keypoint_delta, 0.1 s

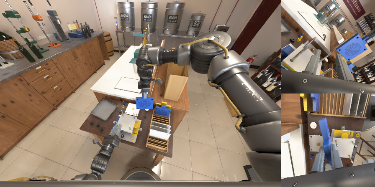R 29 474 440, 0 100 0, 3 0 -100, 13. L -153 610 280, 26 4 97, 78 -59 -18, 36. Base. Head 0 46. Camera 1616, 0 72 70, 100 0 0

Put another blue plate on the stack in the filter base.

R452499480493500486506500515 L505468500507511497492479503 B500500500 E500500
